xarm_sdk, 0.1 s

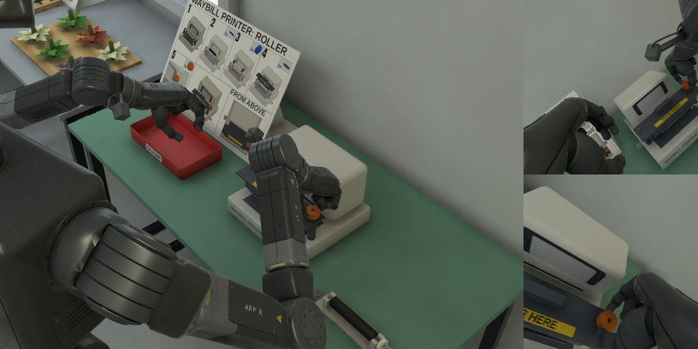R 516 -183 126, 0 0 -100, 92 -40 0, 13, tips 16 27 124, 16 66 125, 6 43 73, -10 40 65, -21 39 58. L 462 90 241, 25 -25 -94, -83 44 -34, 28, tips 15 -25 124, 23 -68 125, 7 -68 125, -10 -40 66, -21 -39 60. Base. Camera -303 -647 1052, 61 44 -66, 58 -81 -1
right.set_servo_cartesian([516.2, -183.2, 125.9, -179.8, 0.0, 66.6])
right.set_gripper_position(113)
right.move_thumb(16.2, 26.8, 123.8)
right.move_index(15.6, 65.8, 124.9)
right.move_middle(6.0, 43.4, 73.3)
right.move_ring(-9.7, 40.3, 65.2)
right.move_little(-21.4, 38.9, 58.5)
left.set_servo_cartesian([461.6, 89.7, 241.2, -160.1, -5.3, -119.9])
left.set_gripper_position(244)
left.move_thumb(15.1, -25.4, 123.9)
left.move_index(23.4, -67.8, 124.9)
left.move_middle(6.8, -68.2, 124.9)
left.move_ring(-9.9, -39.9, 66.3)
left.move_little(-21.4, -39.2, 59.6)
base.move(0.0, 0.0, 0.0)

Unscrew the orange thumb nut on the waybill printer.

right.set_servo_cartesian([514.6, -184.7, 125.8, -179.8, 0.0, 97.1])
right.set_gripper_position(0)
right.move_thumb(16.2, 44.8, 118.8)
right.move_index(18.4, 48.3, 119.4)
right.move_middle(6.0, 43.4, 70.3)
right.move_ring(-9.7, 40.3, 62.2)
right.move_little(-20.4, 38.9, 56.5)
left.set_servo_cartesian([461.0, 88.4, 241.5, -160.1, -5.2, -119.8])
left.set_gripper_position(248)
left.move_thumb(15.2, -25.1, 124.0)
left.move_index(23.4, -67.9, 124.9)
left.move_middle(6.8, -68.3, 124.9)
left.move_little(-20.9, -39.1, 59.0)
